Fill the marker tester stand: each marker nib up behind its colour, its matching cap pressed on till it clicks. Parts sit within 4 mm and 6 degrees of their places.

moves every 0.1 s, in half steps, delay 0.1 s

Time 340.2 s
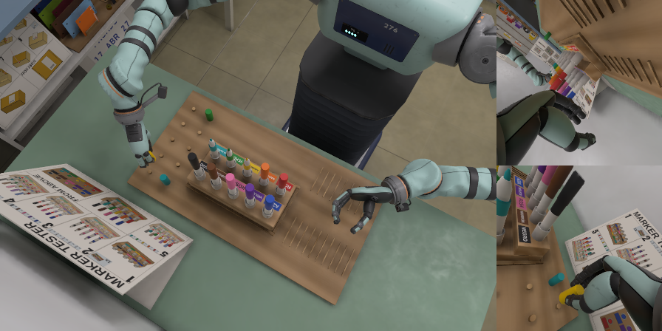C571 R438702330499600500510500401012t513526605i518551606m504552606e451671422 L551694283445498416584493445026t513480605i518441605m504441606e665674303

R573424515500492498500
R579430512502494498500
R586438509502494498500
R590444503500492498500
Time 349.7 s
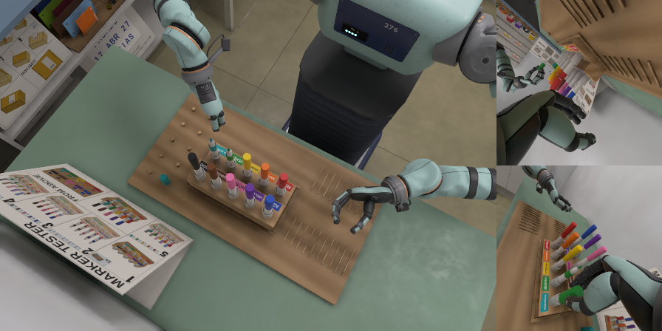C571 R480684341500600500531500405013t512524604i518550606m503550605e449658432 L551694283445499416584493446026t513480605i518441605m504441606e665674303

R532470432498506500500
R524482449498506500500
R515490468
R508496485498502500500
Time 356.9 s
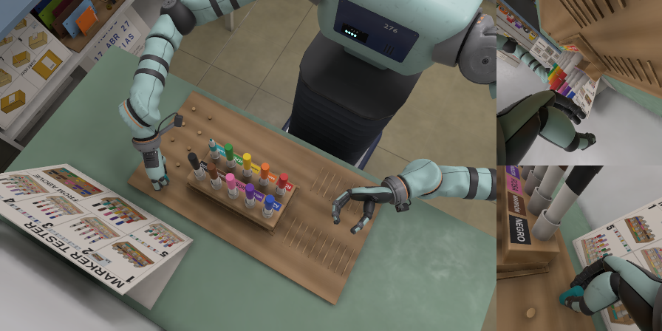C571 R443718319500600500507500400013t512524605i518549606m503551605e454678414 L551694283445499416584493445026t513480605i518441605m504441606e665674303

R535420534500492500500m501498500
R546416541500490500500t501507498i500495498
R556418545500490500500m500498499
R562422546502488498500t501507498
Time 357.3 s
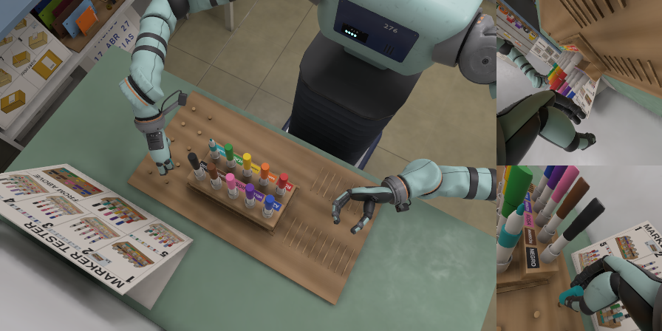C571 R450702325499600499513499401013t512524605i518549605m504551606e451670420 L551694283445498416584493445026t513480605i518441605m504441606e665674303

R566424544502488498500
R569428537500490498500
R574438519500490498500
R572450503502490498500
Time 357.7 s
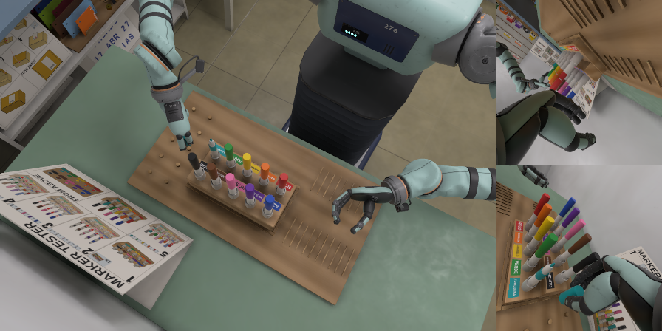C571 R464686334499600499520499402013t512524604i518549605m503551605e449661427 L551694283445498416584493445026t513480605i518441605m504441606e665674303

R554466492502492498500
R534480487500494498500
R517490492
R506496499t502505499i499496499
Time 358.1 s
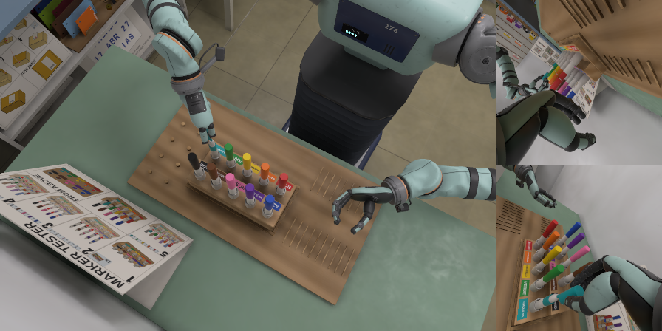C571 R476679333499600500526500403013t512524604i518549605m503551605e450657422 L551694283445499416584493446026t513480605i518441605m504441606e665674303

hold
hold
R500502502499500496500t500505499
R500508502499500494500
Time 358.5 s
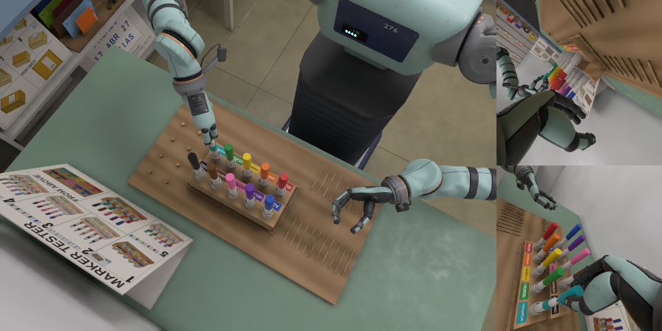C571 R476679333500600500526500404013t514524604i518550606m503551605e450657422 L551694283445498416584493445026t513480605i518441605m504441606e665674303

R500512502
R502516502
R502526502
R502532502
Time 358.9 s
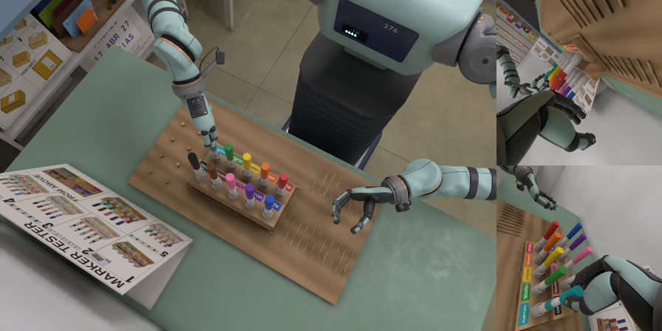C571 R476682332503600500526499404013t513524605i518550605m503551605e450659422 L551694283445499416584493446026t513480605i518441605m504441606e665674303

R502528502e502526500
R502520502
R502510502
hold
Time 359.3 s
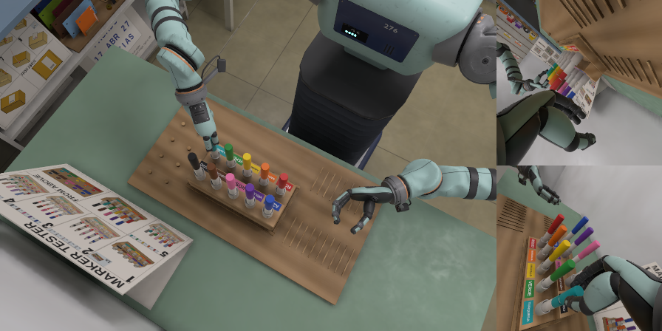C571 R476689333503600500526499404013t513524605i518550605m503551605e450664423 L551694283445499416584493445026t513480605i518441605m504441606e665674303

hold
R502498502t500504499i500497499m500499500
R500500502t500501500i500499500m500499500
Rt500499500i500501500m500501500
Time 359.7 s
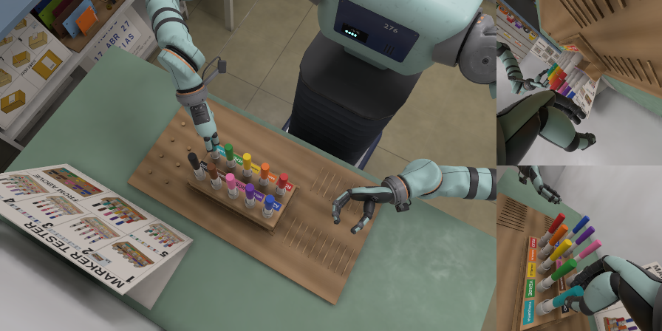C571 R477689333503600500526499404013t513524605i518550605m503551605e450664423 L551694283445499416584493446026t513480605i518441605m504441606e665674303

R502494502t500499500i500501500
R502482502t500498500i500502500m500503500
R502470502500500502500t500498500i500503500m500503500
R502462502499500504500t500495500i500507500m500507500
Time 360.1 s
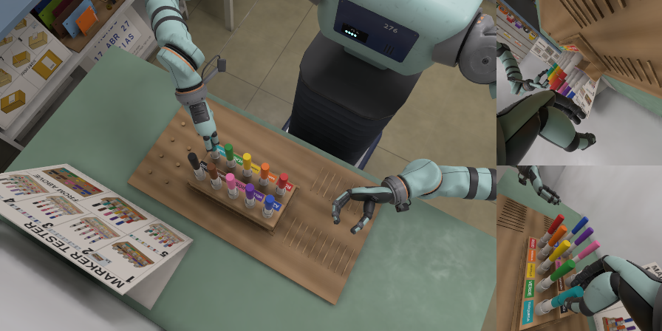C571 R476687333502600500526499404017t512522605i518551606m503553605e450663423 L551694283445499416584493446026t513480605i518441605m504441606e665674303

R502464500501500504500t500497500i500507500
R502476500t500499500
hold
hold
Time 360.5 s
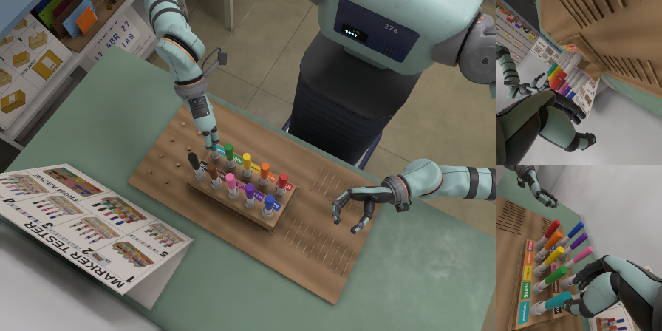C571 R477681332500600500526500404027t512519605i518558606m503559605e450659422 L551694283445498416584493446026t513480605i518441605m504441606e665674303

hold
R515498494t500507500i500494500m500495500
R533498485
R551496471t500507500i500493500m500495500
R566496463t500506500i500493500m500495500
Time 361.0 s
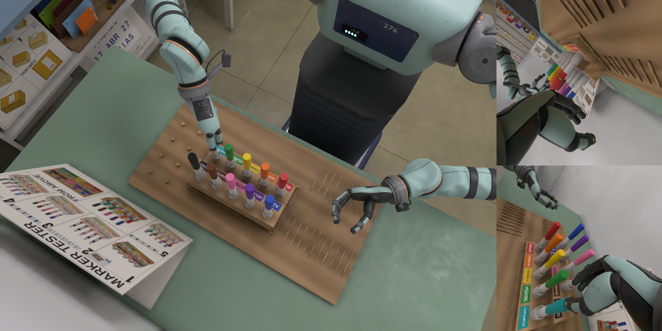C571 R480682331500600500526500404019t512524605i518555606m503556605e450659419 L551694283445499416584493446026t513480605i518441605m504441606e665674303

R571496460t500505500i500493500m500495500
R571496460t500505500i500493500m500495500
R570496462t500506500i500493499m500495500
R570498462t500505500m500495500
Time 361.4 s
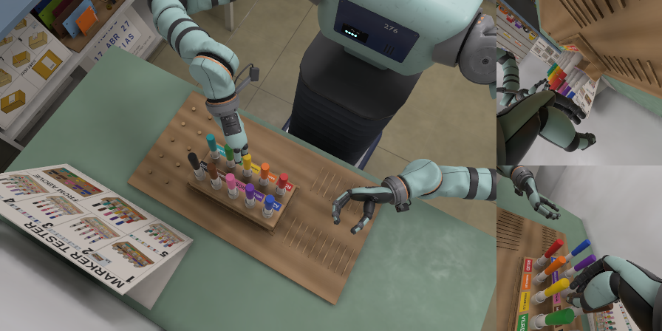C571 R495682322500600501526501404006t513530605i518547606m503550605e453659405 L551694283445499416584493446026t513480605i518441605m504441606e665674303

R570498462t500505500m500495500
R570498462e534508434
R564500465t501506498i499496499m501498499
R553504470t501509497i499494498m501498499
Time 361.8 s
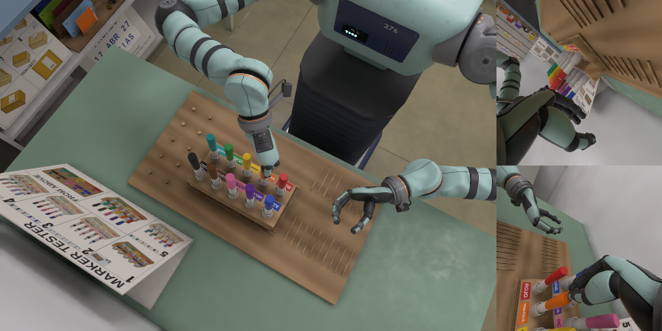C571 R510682313500600501526501404000t512534605i518543605m503544605e460659390 L551694283445499416584493446026t513480605i518441605m504441606e665674303

R533512483t501505498i499496499m500499499
R515520496i500496499
R504520503t501505499
R497520504t501506498i499494498
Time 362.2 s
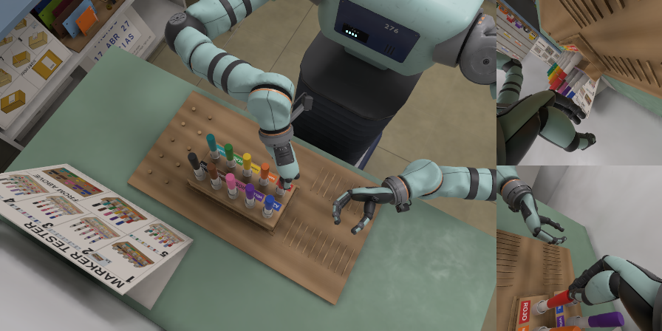C571 R518684308500600500526500404000t512537604i518544606m503543605e464660383 L551694283445499416584493446026t513480605i518441605m504441606e665674303

Rt501506498i499494498
Rt501506498i499493498m500499500
hold
hold
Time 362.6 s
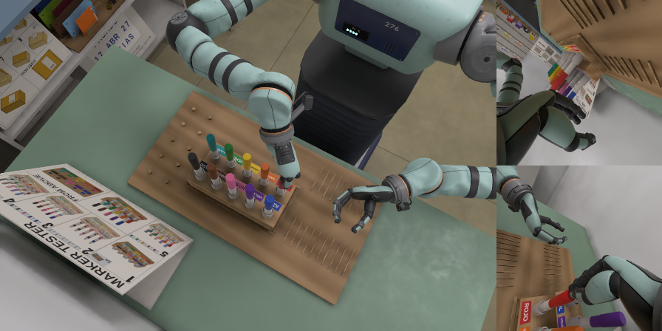C571 R518685308500600500526500404000t512538604i518544606m503543605e464661383 L551694284445498416584493446026t513480605i518441605m504441606e665674303

R498506502i499492497
R493494503
R480484513
R466478525t502506498i499495498
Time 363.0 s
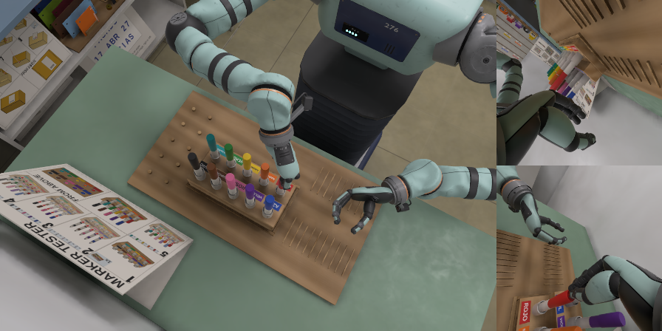C571 R518684308500600501526501404000t512537604i518543606m503543605e464660383 L551695283445499416584493446026t513480605i518441605m504441606e665674303

R457484532
R455498532
R471514520
R489522508
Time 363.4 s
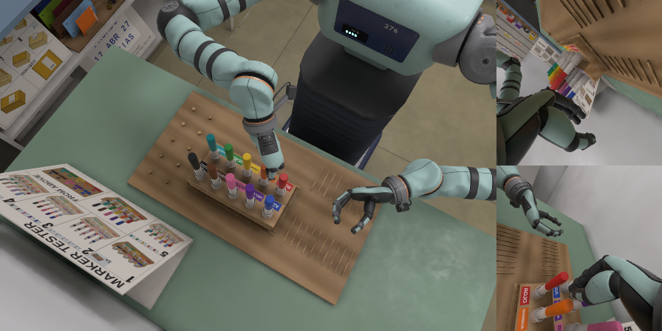C571 R509682313500600500526500404000t512537604i518543606m503543605e459659391 L551694283445498416584493445026t513480605i518441605m504441606e665674303

R498520502
R500520502
hold
hold
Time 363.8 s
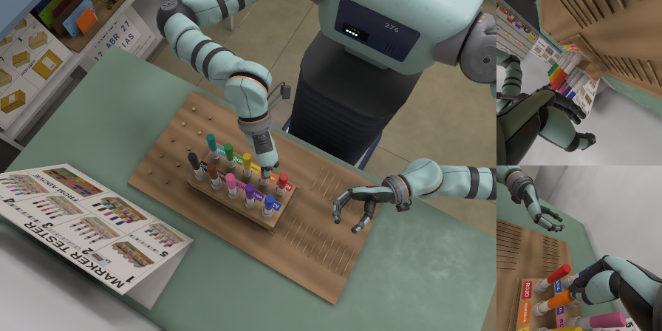C571 R508685314500600499526499404000t512538604i518543606m503543605e458661393 L551694284445498416584493446026t513480605i518441605m504441606e665674303

hold
hold
R498506502
R493494503
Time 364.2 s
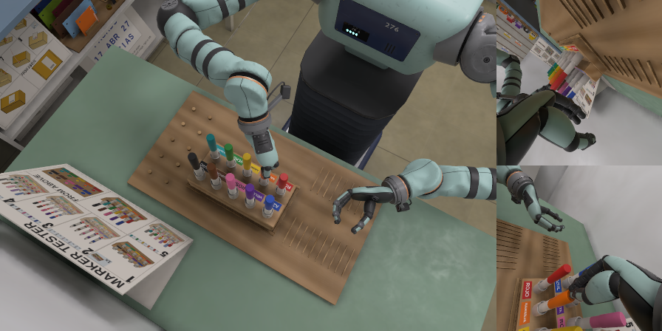C571 R508685314500600500526499404000t512538604i518543606m503543605e458661393 L551694283445498416584493446026t513480605i518441605m504441606e665674303

R480484511
R466478523
R457486532
R457498530
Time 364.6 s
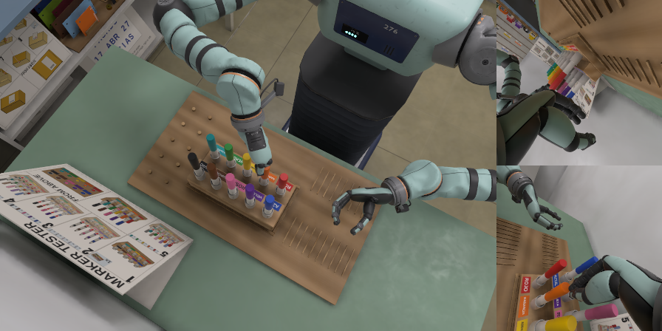C571 R504683316500600500526500404000t512537604i518543606m503543605e456659397 L551694283445499416584493445026t513480605i518441605m504441606e665674303

R473514520e492520525
R489522506
R498520502
R500520502
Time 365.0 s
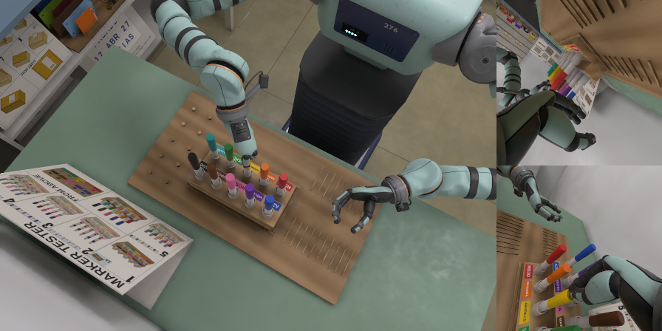C571 R497684320500600500526500404000t512537604i518543606m503543605e454662403 L551694284445498416584493446026t513480605i518441605m504441606e665674303

hold
hold
Rt502506498
R498518500
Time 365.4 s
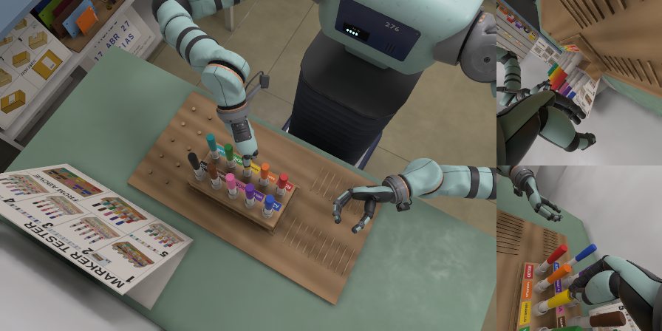C571 R498685320500600500526499404000t512537604i518543606m503543605e454662403 L551694284445498416584493446026t513480605i518441605m504441606e665674303

hold
R498506502
R493494503
R480484511
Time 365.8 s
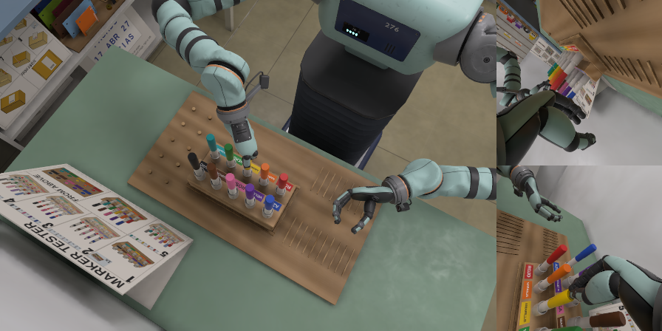C571 R497685320500600500526500404000t512537604i518543606m503543605e454662403 L551694283445498416584493446026t513480605i518441605m504441606e665674303

R468478524
R459486530
R457498530
R471514520
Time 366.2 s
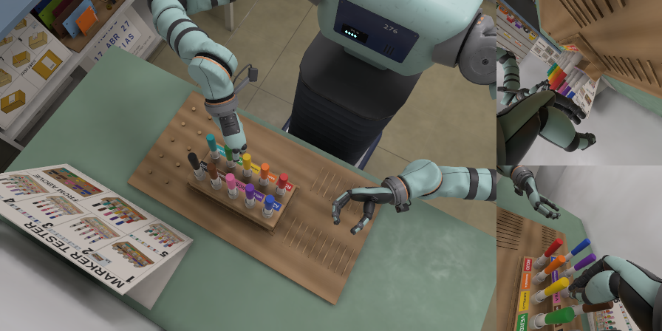C571 R491682324500600500526500404000t512537604i518543606m503543605e452660409 L551694283445499416584493445026t513480605i518441605m504441606e665674303

R489522506
R498520502
R500520502
hold
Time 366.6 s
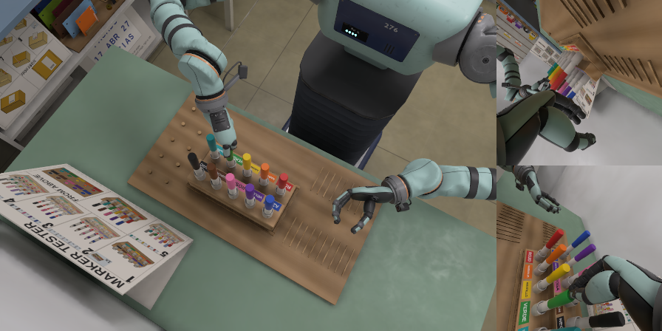C571 R487685326500600500526500404000t512538604i518543606m503543605e451661413 L551694283445498416584493446026t513480605i518441605m504441606e665674303

hold
hold
hold
R498506502
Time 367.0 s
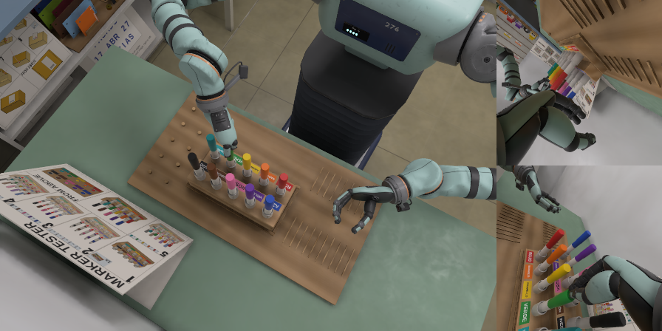C571 R487685326500600499526499404000t512538604i518543606m503543605e451662413 L551694283445498416584493446026t513480605i518441605m504441606e665674303

R495494503
R482484513
R466478523
R459486530
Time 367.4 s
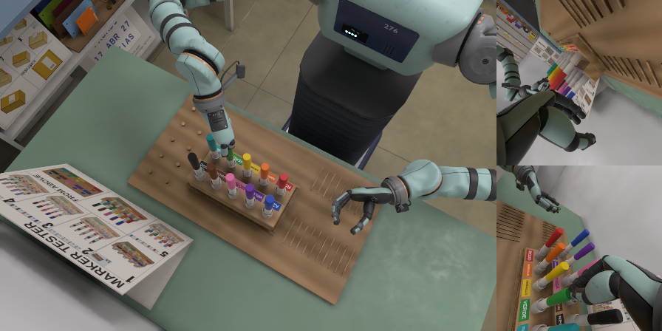C571 R485684327500600500526500404000t512537604i518543606m503543605e451660414 L551695283445499416584493445026t513480605i518441605m504441606e665674303

R459500530
R473512518
R489522506
R498522502
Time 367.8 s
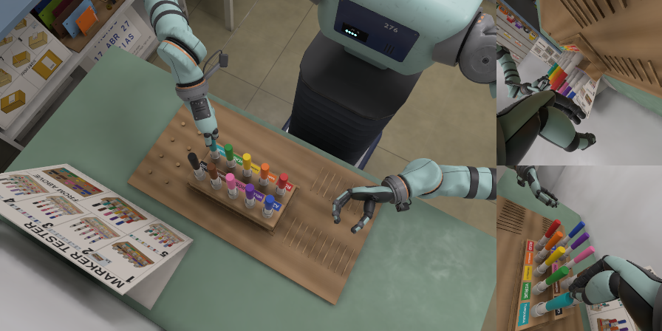C571 R477683332500600500527500404000t512537604i518543606m503543605e450660422 L551694284445498416584493445026t513480605i518441605m504441606e665674303

R500520502
Ri499493497
R498518500
hold
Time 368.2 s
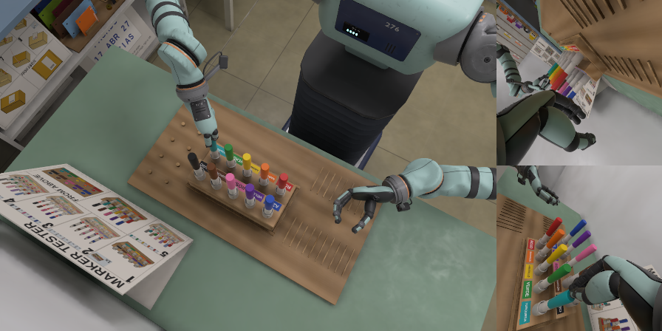C571 R477685332500600500526500404000t512538604i518544606m503543605e450661422 L551694284445498416584493446026t513480605i518441605m504441606e665674303

hold
R498510502i500492498
R498502502t501497501i501500500m500506501
R495482505t501481502i500515501m500517502
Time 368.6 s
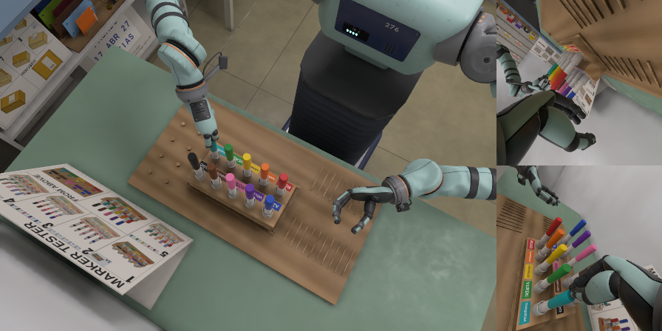C571 R477685332500600500526500404000t512538604i518544606m503543605e450660422 L551694283445498416584493446026t513480605i518441605m504441606e665674303

R492460513t501474501i500522500m500526501
R484442528t501474500i499523500m501520500
R471440542i500515499m501512499
R460450553e501476549
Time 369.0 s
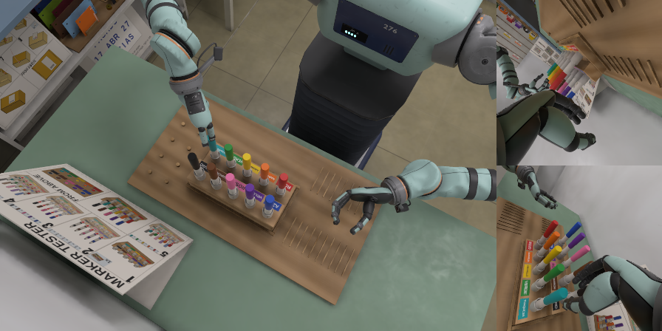C571 R474678335500600500526500404035t513516605i518563607m503566606e449656425 L551694283445499416584493445026t513480605i518441605m504441606e665674303

R449460557i500503499e502482553
R443472558
R446482553
R458486538
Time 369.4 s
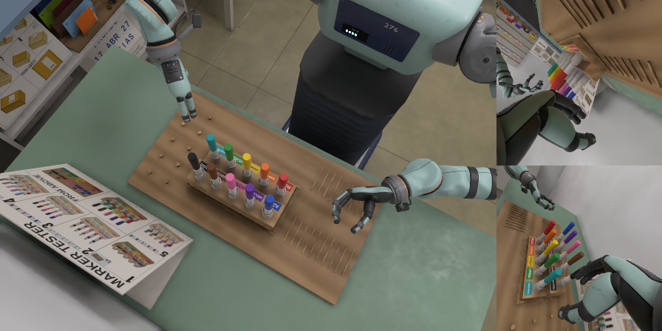C571 R463669347500600500526500404049t513508605i518570606m504570606e450650437 L551694284445499416584493445026t513480605i518441605m504441606e665674303

R472492526
R486494514
hold
R502498500
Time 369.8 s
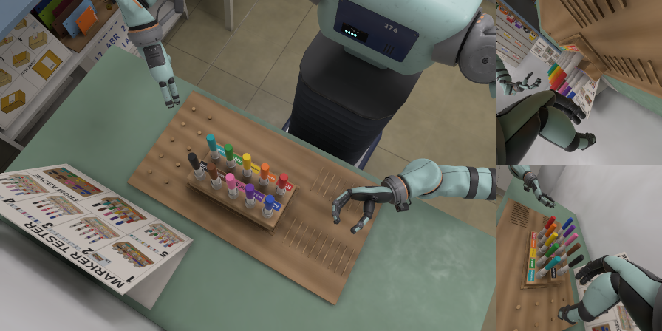C571 R456667353500600500526500404050t513508605i518571605m504570606e451648443 L551694283445498416584493445026t513480605i518441605m504441606e665674303

hold
hold
hold
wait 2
R504498501
